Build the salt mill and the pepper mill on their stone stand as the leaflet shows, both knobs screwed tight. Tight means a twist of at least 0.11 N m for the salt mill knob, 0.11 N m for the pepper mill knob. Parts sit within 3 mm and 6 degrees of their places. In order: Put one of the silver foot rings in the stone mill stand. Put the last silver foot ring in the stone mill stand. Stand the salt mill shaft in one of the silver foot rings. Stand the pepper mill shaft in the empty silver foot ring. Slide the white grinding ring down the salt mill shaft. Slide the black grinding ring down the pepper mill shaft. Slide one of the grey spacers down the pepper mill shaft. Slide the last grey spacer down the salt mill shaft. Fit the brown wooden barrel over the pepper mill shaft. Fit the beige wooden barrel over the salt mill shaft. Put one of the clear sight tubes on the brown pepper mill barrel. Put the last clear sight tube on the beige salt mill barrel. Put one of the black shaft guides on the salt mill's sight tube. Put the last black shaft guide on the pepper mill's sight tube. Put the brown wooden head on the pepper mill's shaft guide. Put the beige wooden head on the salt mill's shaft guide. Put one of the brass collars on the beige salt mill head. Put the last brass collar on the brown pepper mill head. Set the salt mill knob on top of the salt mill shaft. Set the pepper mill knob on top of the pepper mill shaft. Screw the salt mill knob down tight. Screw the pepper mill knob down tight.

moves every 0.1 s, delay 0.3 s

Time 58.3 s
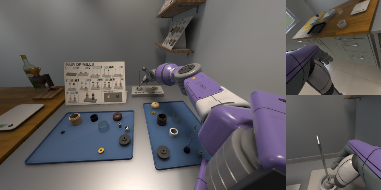C531 R501586442439575526531492595010t515529625i515564626m507544571r490540565e550535337 L378551166500600500578500438096t515512623i521394624m504394625r487393622e433561125 E448531

R530495460500491500500m500500502
R525497455499487500500
R522498453499484500500
R520499453499481500500
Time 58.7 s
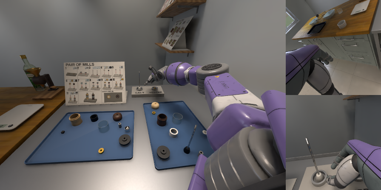C531 R511584433439576523527492596009t515530624i515564626m507544573r490540566e567535333 L378552166500600500578500438096t515512623i521394624m504394625r487393622e433561125 E448531

R519499456499480500500e532516471
R518499458499480500500e526519473
R517499458499480501500
R518499457499480500500
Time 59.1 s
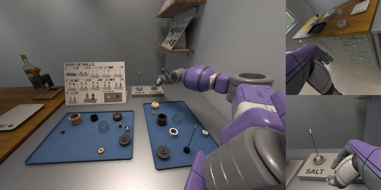C531 R521583414436576510507493600009t515530624i515565626m507544575r490540566e587539320 L378552166500600500578500438096t515512623i521394624m504394625r487393622e433561125 E448531

R518499458499480500500
R517499458498480500500
R517498459499480500500
R518499458499480500500
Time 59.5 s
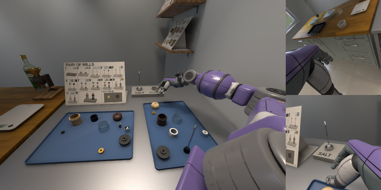C531 R529582393436576489476494597009t515530624i515565626m507544575r490540566e599548306 L378552166500600500578500438096t515512623i521394624m504394625r487393622e433561125 E448531

R517499459499480500500e507511484
R518499458499480500500e506510485
R517498458499480500500e506507485
R517498459499480500500e506502486
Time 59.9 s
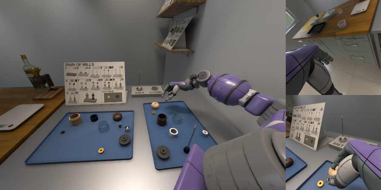C531 R537582374442576471450495587009t515530624i515565626m507544575r490540566e603553298 L378552166500600500578500438096t515512623i521394624m504394625r487393622e433561125 E448531

R518499457499480499500e506503485
R518498456499480500500
R518499454499482500500
R517500452499484500500
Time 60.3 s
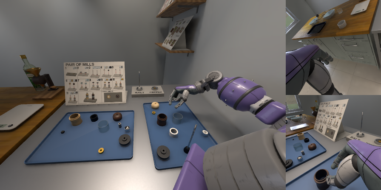C531 R544581358452577458430496572009t515530624i515565626m507544575r490540566e606555292 L378551166500600500578500438096t515512623i521394624m504394625r487393622e433561125 E448531

R514504456499488500500
R509508461500492500500
R503512470500495501500e503508475
R499514477499497501500e500510483
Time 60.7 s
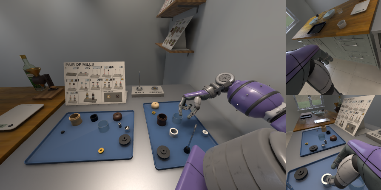C531 R553582335466577446414497550009t515530624i515565626m507544575r490540566e610556279 L378551166500600500578500438096t515512623i521394624m504394625r487393622e433561125 E448531

R498511487
R498507493
hold
hold
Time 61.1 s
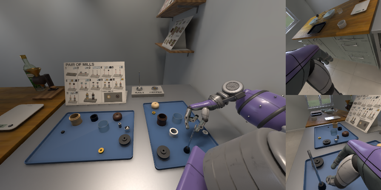C531 R554587323469577444411497545009t515530624i515565626m507544575r490540566e610560271 L378551166500600500578500438096t515512623i521394624m504394625r487393622e433561125 E448531

R500500500
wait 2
R498503498
R496507496
R494513492e502497492
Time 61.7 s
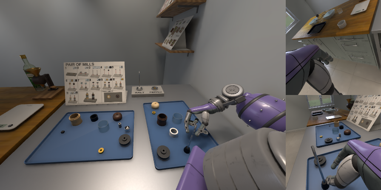C531 R554588322469576443411497545009t515530624i515565626m507544575r490540566e610560270 L378551166500600500578500438096t515512623i521394624m504394625r487393622e433561125 E448531

R492517488e504491490
R493516488e504489492
R494513490e504487495
R496509494e503489498
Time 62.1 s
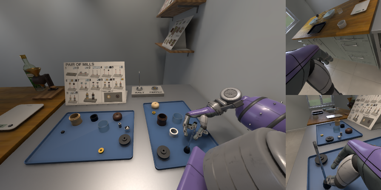C531 R551593319469576443411497545009t515530624i515565626m507544575r490540566e611558267 L378551166500600500578500438096t515512623i521394624m504394625r487393622e433561125 E448531

R498506496e502492499
Re501496499
hold
R500500500
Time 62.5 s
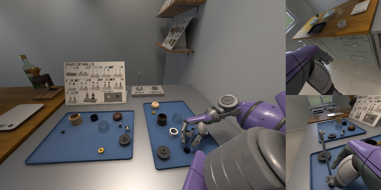C531 R550597315469576443411497545009t515530624i515565626m507544575r490540566e613554266 L378551166500600500578500438096t515512623i521394624m504394625r487393622e433561125 E448531

hold
Rt500502500i500496500
Rt500504500i501494500
Ri501494500
Rt500504500i501494500
Rt500503500i501494500
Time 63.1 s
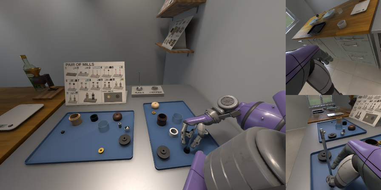C531 R550598315469576443411497545008t515530624i515563626m507544575r490540566e613554266 L378552166500600500578500438096t515512623i521394624m504394625r487393622e433561125 E448531

Rt500503500i501494500
Rt499504500i500494499
Rt499500500i500496499
Rt500504499i500495498m500500498r500500499
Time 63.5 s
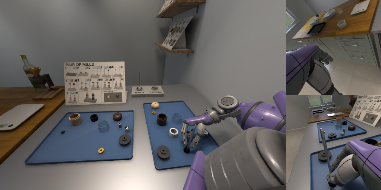C531 R550598315469576443411497545000t515535624i517555626m507544575r490540566e613554266 L378552166500600500578500438096t515512623i521394624m504394625r487393622e433561125 E448531

Rm500500497r500500497
Rt501506498i501495498
Ri501495499m500500497r500500497e501496501
Rt501505499m500500497r500501498e502491502
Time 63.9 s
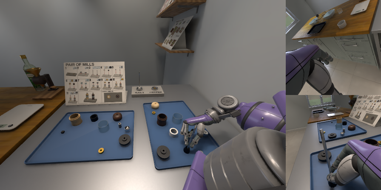C531 R550598315469576443411497545000t515535624i516553626m507544573r490540565e613554266 L378552166500600500578500438096t515512623i521394624m504394625r487393622e433561125 E448531

Rm500500497r500501498
Re502492501
hold
R500500500
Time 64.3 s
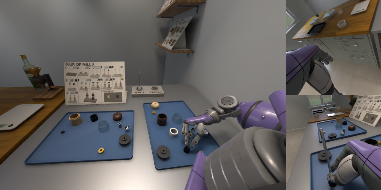C531 R550597315469576443411497545000t515536624i517553626m507544570r490541562e613552266 L378551166500600500578500438096t515512623i521394624m504394625r487393622e433561125 E448531

R500496500
R500490500
R500486500
R500484501
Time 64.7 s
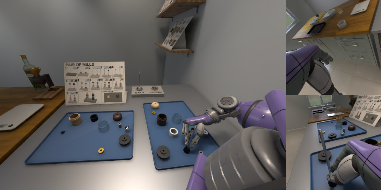C531 R550597315469576443411497545000t515535625i517552626m507544569r490541561e613550267 L378552166500600500578500438096t515512623i521394624m504394625r487393622e433561125 E448531

R500485505
R499487512
R499484522500502500500
R498479530500504500500
